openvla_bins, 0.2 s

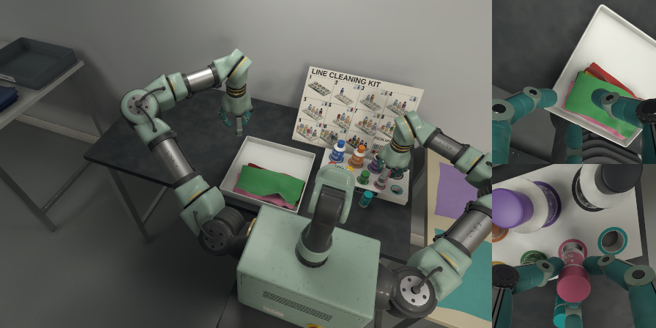R 486 37 1090, 5 62 79, 39 71 -58, 24, tips 0 -21 145, 17 9 146, -18 9 146. L -30 -128 1053, -1 59 81, 78 -51 38, 42, tips 0 29 147, 25 -14 146, -25 -14 147. Base. Camera 946, 0 -65 -76

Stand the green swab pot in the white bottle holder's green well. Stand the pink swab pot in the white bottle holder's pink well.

128 131 131 128 128 128 16 128 128 128 128 128 128 128 128 128 128 128 128 128 128 128 75 128 128 128 128 128 128 128 128 128 128 128 128
